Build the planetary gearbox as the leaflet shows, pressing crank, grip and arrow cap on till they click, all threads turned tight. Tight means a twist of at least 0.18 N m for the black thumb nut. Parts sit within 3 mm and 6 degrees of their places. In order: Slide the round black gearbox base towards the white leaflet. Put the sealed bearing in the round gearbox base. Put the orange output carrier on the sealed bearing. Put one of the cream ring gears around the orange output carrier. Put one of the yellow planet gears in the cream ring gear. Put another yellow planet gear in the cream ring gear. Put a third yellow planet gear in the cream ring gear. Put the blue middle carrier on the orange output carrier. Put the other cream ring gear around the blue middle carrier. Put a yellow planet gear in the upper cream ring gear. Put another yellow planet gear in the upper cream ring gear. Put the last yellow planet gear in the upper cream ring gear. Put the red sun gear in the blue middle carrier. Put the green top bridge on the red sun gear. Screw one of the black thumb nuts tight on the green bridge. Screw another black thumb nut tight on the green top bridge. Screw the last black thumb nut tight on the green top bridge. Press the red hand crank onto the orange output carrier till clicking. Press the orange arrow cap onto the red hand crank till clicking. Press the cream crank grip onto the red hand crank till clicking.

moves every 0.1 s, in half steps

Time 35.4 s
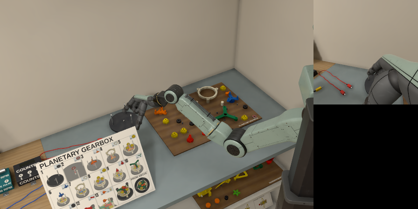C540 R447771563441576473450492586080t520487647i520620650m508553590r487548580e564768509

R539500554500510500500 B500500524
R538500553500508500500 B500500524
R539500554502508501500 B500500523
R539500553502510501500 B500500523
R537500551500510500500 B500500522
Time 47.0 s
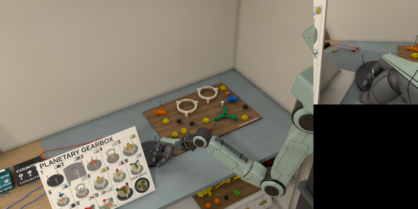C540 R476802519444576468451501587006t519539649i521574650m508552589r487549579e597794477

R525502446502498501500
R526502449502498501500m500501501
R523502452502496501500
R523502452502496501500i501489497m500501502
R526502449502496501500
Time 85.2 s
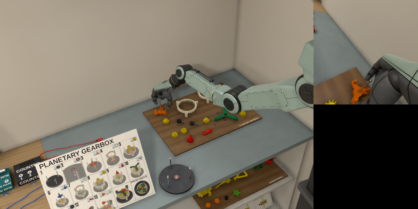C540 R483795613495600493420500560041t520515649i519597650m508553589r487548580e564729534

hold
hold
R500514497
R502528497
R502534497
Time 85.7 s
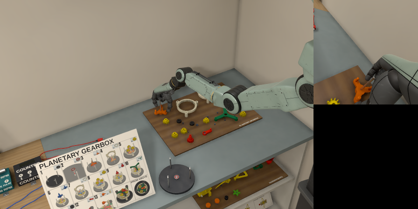C540 R484799612495600493420500560041t520515649i519597650m508553589r487548580e564729534

R500530500
R500528500
R500526500
R500516500501500498500
hold
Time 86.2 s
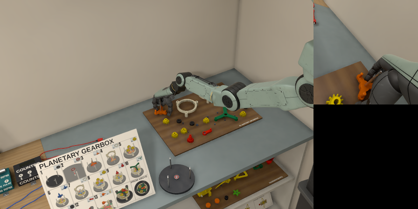C540 R484806612495600493420500560041t520515649i519597650m508553589r487548580e563726535

hold
Rt500502500i500498500
Rt500505500i500495500
hold
Rt500504500i500495500
Rt500504500i500495500
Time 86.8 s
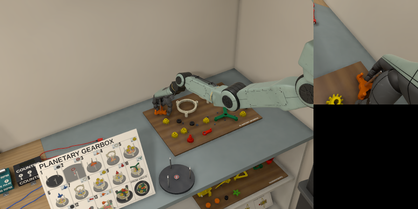C540 R484806612495600493420500560034t520520649i519592650m508553589r487548580e563727535

Rt500504500i500494500
Rt500499500i500499500
Rt500505499i500494499r500500499
Rt501511498i502489498m500500496r500500497
Rt501516497i502485497r500500496
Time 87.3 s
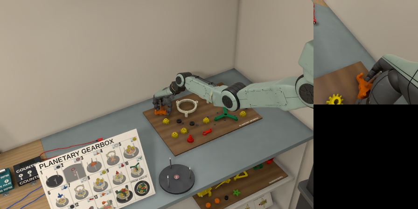C540 R484806612495600493420500560030t520522648i520588650m508553587r487548577e563727535

Rt501515498m500500496r500500496
Rt501515498i502484497m500500496r500500497
Rm500500496r500500497
Rm500500496r500501497
hold
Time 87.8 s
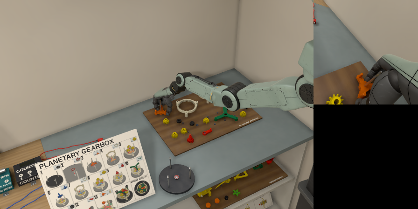C540 R484806612495600493420500560029t520522649i520588650m508553580r487549572e563727535

R500496500m500500496r500501497
R499476494
R500456487m500501497r500501497
R503454477500502500500
R507464462500504500500
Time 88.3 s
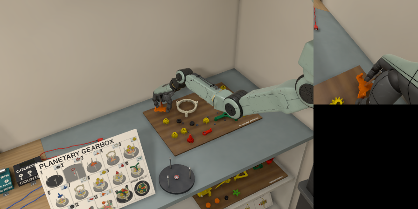C540 R484797609495600494420500561030t520522649i520588650m508554576r487550568e565733531

R508474452500508500500r500502499
R506478448498508499500
R507482437497508500500
R510486421497510500500
R511488409498512499500
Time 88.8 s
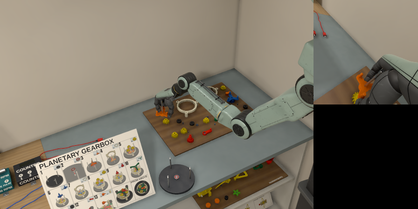C540 R486792590494600494426500568030t520522649i520588650m508554576r487552567e571748516

R510486401500514500500
R510488398498514499500
R513488398498512499500
R512488399498512499500
R512488399498514499500
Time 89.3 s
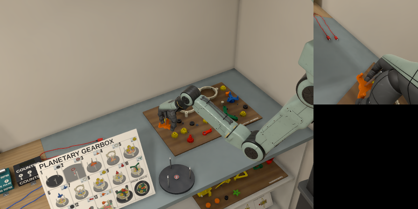C540 R490788563493600495436499577030t520522649i520588650m508554576r487552567e579760496

R510486398498514499500
R511486396498512499500
R511486396498512499500
R510488398498512499500
R512488399498512499500
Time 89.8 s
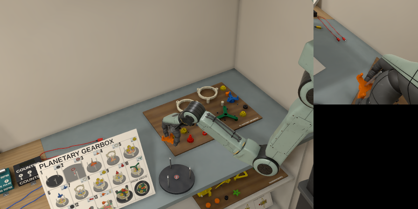C540 R494783535492600497446499584030t520522649i520588650m508554576r487552567e587765481

R512486399497514498500
R510486398498514499500
R510488398498512499500
R509498399498512499500
R509514405498514499500
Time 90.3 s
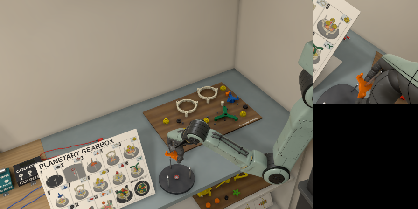C540 R497781507492600497458499591030t520522649i520588650m508554576r487552567e592767472

R506540425498510499500
R504566457
R502576481
R499570494497500500500
R498550499
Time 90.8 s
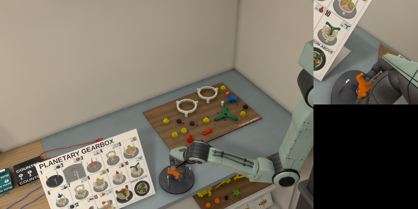C540 R498798498492600497461500592030t520522649i520588650m508554576r487552567e599768469

R500522500
R501504498
hold
R500500500
hold
R500504500
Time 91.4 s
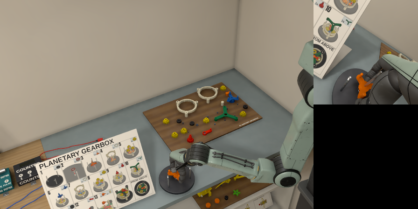C540 R498800498492600496461500592030t520522649i520588650m508554576r487552567e601768469

R502508501498498499500
R502510501
R500510500
R500510500
R500510500
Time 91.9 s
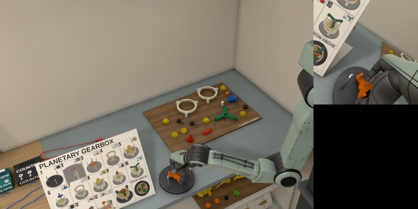C540 R498802498493600496460501592030t520522649i520588650m508554576r487552567e601768469

R500508500
R502506501
R502504501
R500502500
hold
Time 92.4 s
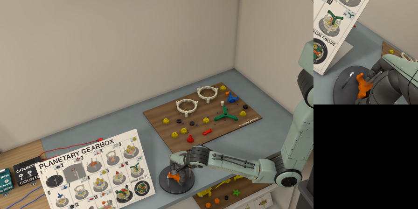C540 R498804498493600496460501592030t520522649i520588650m508554576r487552567e602768469

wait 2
Rt501508499i501492499
Rt501500500i500499500
Rt500499500i500501500
hold
Rt499500500i500501500
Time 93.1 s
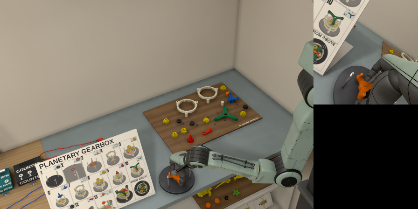C540 R498804498493600496460501592033t520520649i520590650m508554576r487552567e602768469

Rt500499500i500501500
Rt500495500i500505500m500500501r500500501
Ri500505500m500499506r500498505
Rt500498500m500500507r500499506
Rm500500507r500499506
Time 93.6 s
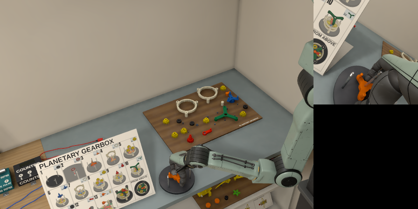C540 R498804498493600496460501592039t520516649i520595650m508553582r487551573e602768469

Rm499500507r500499506
Rm499499506r500498505
Rr500498504
hold
R500482500
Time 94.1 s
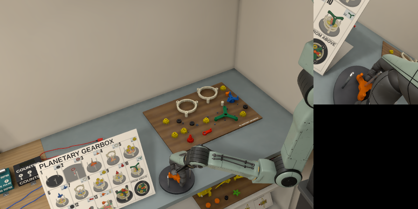C540 R498803498493600496460501592038t520516649i520595650m507552589r487548579e602768469

R500452500
R500426503
R501408508
R505416532501500498500t500497500i500504500
R510440564501502498500t500493500i500507500
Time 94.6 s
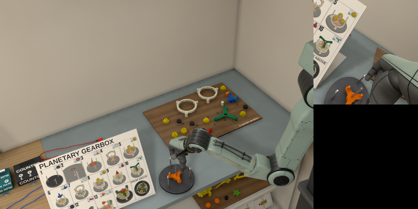C540 R499783503492600496460500592041t520515649i520598650m507552589r487548579e595768470

R514470588500502497500t500490500i500510500
R515494599501502496500t500489500i500510500
R517510603t500489500i500510500
R516512605503502500500t500489500i500510500
R516512602503504500500t500489500i500511500
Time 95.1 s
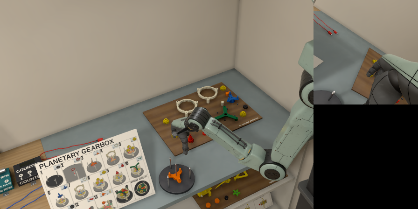C540 R503783531495600496462501593068t520497649i519615650m507552589r487548579e592767477

R516512602t500490499i500510499
R517512603502502497500t500492498i500508498
R516512605t500495499
R516512602504502498500
R516512602504504498500
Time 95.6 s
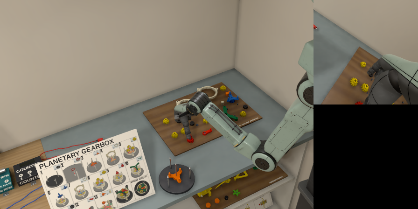C540 R508786560497600497464501593082t519487647i519623649m507552589r487548579e588764486

R516512602
R516512602503502500500
R516512602503502500500
R514512604503502500500
R514512604504504498500
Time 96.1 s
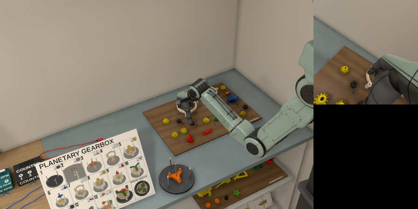C540 R512789589498600498466501594082t520487647i519623649m507552589r487548579e583759500

R514512601
R514512601502502497500
R516514602
R513520590503502500500
R509530569
